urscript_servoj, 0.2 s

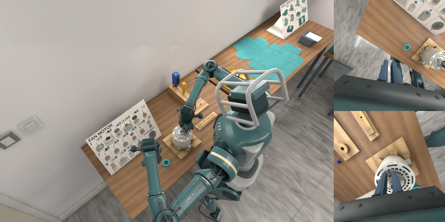R joints 90 17 -105 114 -97 78 -139, 339 -12 913, 3 -2 -100, -84 54 -3, 14. L joints 119 82 -101 128 -76 101 -127, 321 331 1079, 0 0 -100, 10 -99 0, 9. Torso joints 422. Base. Camera -11 625 2147, 35 -46 -82, -83 -56 -4
servoj([1.5724, 0.2940, -1.8269, 1.9851, -1.7001, 1.3552, -2.4282]) # right
rq_move(223) # right
servoj([2.0745, 1.4315, -1.7673, 2.2338, -1.3243, 1.7640, -2.2192]) # left
rq_move(235) # left
set_torso([0.422])
set_base([0.000, 0.000, 0.0000])

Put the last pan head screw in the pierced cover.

servoj([1.6095, 0.3342, -1.7924, 2.0282, -1.6550, 1.3820, -2.4059]) # right
rq_move(202) # right
servoj([2.0747, 1.4308, -1.7673, 2.2341, -1.3241, 1.7639, -2.2183]) # left
rq_move(233) # left
